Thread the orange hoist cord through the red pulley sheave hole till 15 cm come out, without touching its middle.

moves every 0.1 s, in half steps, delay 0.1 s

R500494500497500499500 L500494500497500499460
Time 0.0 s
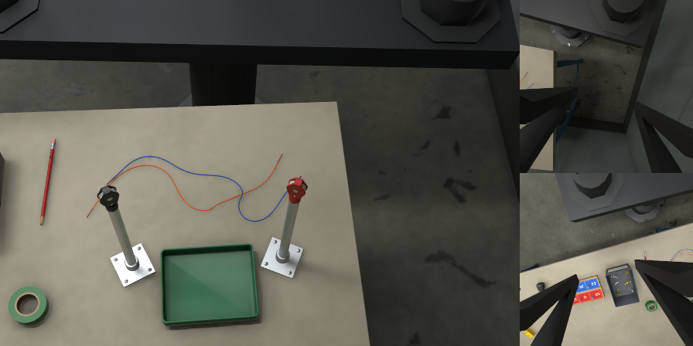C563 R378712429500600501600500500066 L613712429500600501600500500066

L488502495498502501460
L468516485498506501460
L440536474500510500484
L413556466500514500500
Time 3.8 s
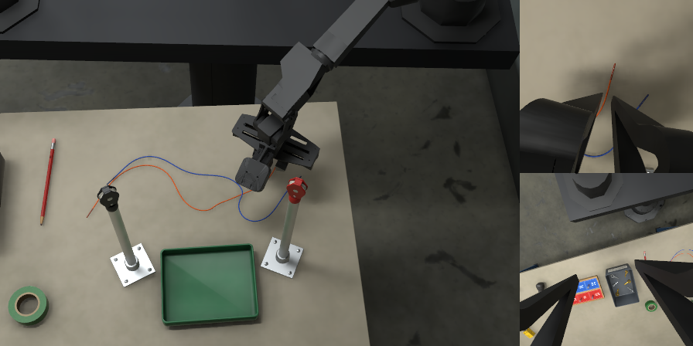C563 R378712429500600501600500500066 L520795394500600500591500458011

hold
hold
hold
L498494496
L497498499500500500500
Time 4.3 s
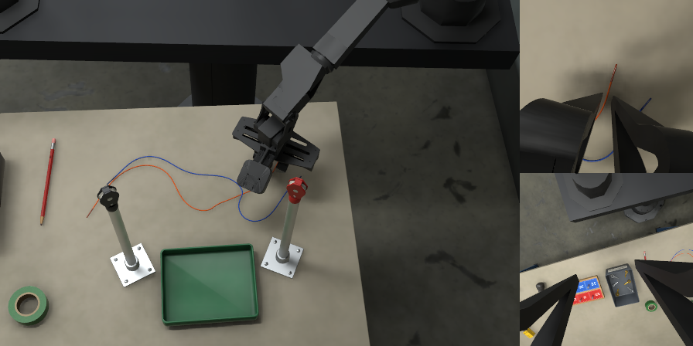C563 R378712429500600501600500500066 L520796394500600499591500459011

L496502500
L496504500
L493500499
L493500499
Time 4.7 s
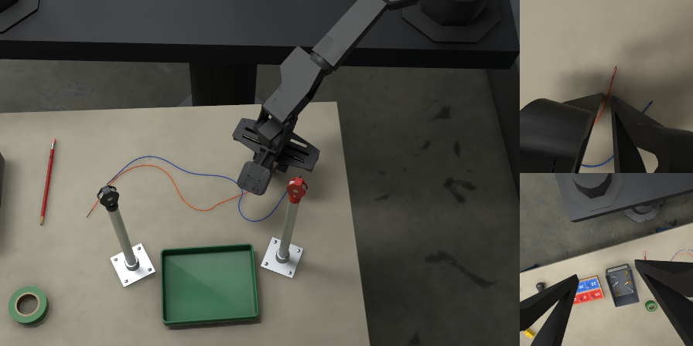C563 R378712429500600501600500500066 L521798395501600500591500459011

hold
hold
hold
hold
L493498499498502501494
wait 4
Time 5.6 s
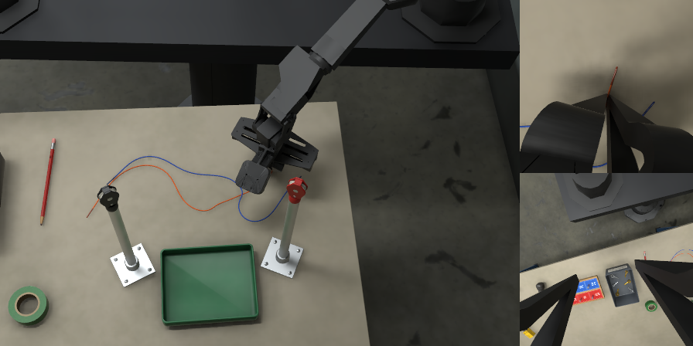C563 R378712429500600501600500500066 L520798395500600500591500458001

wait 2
R511490499492494502460 L499482494497500504500
R523488497486488503460 L503464492496500505500
R543490487479478502464 L518444491
R559496479477470503500 L537426490494500505500
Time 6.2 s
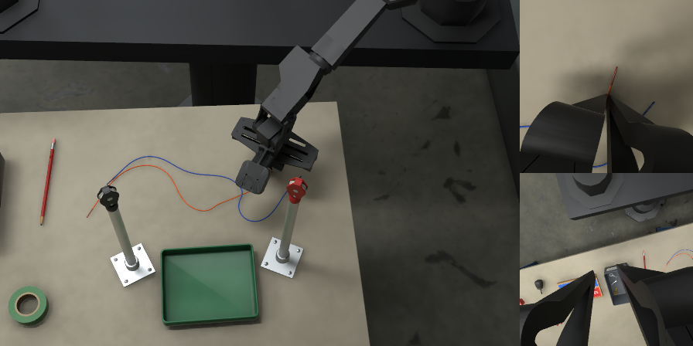C563 R381712428499600497600501505012 L521798395501600500591499458001

R571508468477466503500 L558420482
R579520462479464504500 L571426477
R585524459479464504500 L580442473
R587524460477464503500 L585450473493498504500
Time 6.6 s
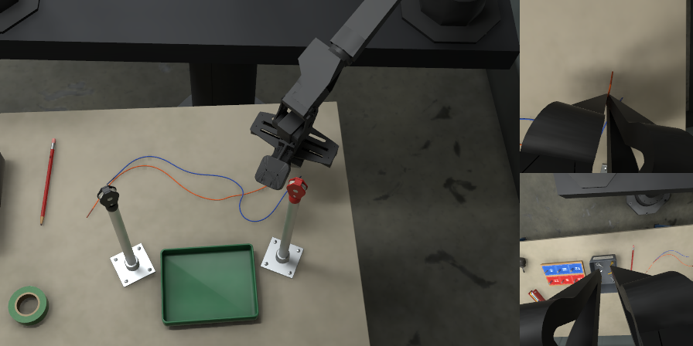C563 R393715422499599486597504523012 L532792394501600500591500458001

R592520460474464502500 L587450473493490504500
R595518458473464500500 L587446473493482504500
R601516455472464498500 L587442476492474506500
R604516454472466498500 L586438479494470505500
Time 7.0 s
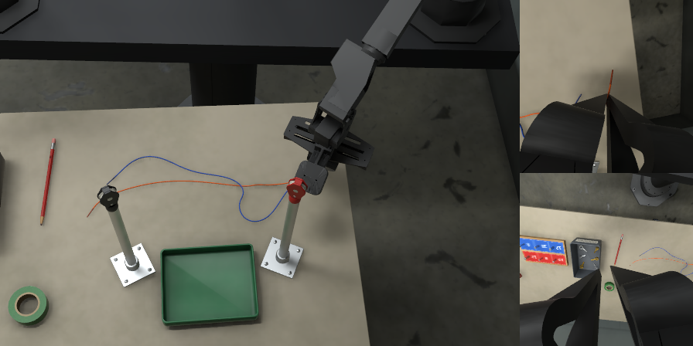C563 R408718416503596473591509541012 L546789391501600500593499465001

R609510454471468497500 L584436480494466505500
R611508453470470495500 L583436482493464504500
R612506452470470493500 L586436483493464504500
R611504450469472491500 L584436484493466504500
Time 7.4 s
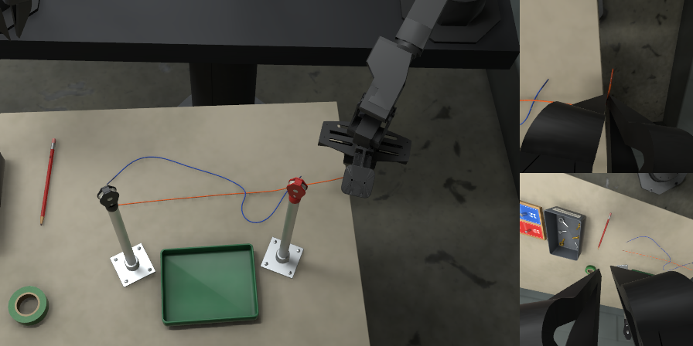C563 R425721409510591460582515555012 L560783389500600500599500483001

R600500454471476492500 L576438486495470503500
R585496459476480492500 L562444489495476503500
R562492468481486494500 L543452492495482503500
R542490476486490494500 L526460494495488503500
